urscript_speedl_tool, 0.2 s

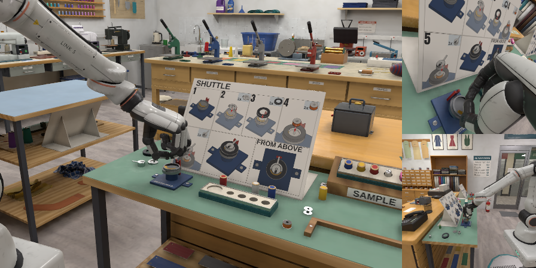R -81 381 936, 9 99 5, 99 -10 10, 0, tips 25 57 154, 27 75 156, 10 63 94, -14 59 84, -31 58 76. Camera 447, 1 31 95, 100 -2 0

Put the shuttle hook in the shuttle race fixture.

speedl(in_tool([0.038, 0.011, -0.037, 0.10, 0.02, -0.17]), a=5)
rq_move(255)
set_thumb([-0.003, -0.021, 0.004])
set_index([-0.007, 0.021, 0.005])
set_middle([-0.005, -0.003, 0.018])
set_ring([0.001, -0.009, 0.013])
set_little([0.005, -0.008, 0.008])
